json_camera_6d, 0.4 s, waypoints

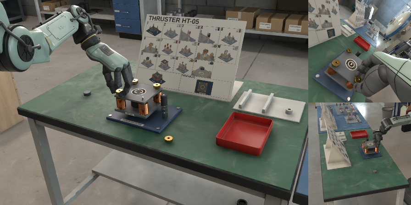R -120 -44 1057, 5 88 48, 89 18 -43, 18, tips 19 39 149, 31 77 150, 8 75 150, -14 48 80. Base. Camera 565, -5 -88 -47
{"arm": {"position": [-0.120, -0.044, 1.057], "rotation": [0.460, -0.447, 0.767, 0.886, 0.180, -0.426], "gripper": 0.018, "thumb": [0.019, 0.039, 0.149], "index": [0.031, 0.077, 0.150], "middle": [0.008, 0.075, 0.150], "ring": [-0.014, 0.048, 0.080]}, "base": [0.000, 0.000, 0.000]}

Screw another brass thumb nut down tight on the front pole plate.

{"arm": {"position": [-0.119, -0.044, 1.058], "rotation": [0.779, -0.332, 0.532, 0.625, 0.345, -0.700], "gripper": 0.000, "thumb": [0.024, 0.076, 0.132], "index": [0.027, 0.053, 0.142], "middle": [0.007, 0.054, 0.140], "ring": [-0.014, 0.048, 0.075]}, "base": [0.000, 0.000, 0.000]}
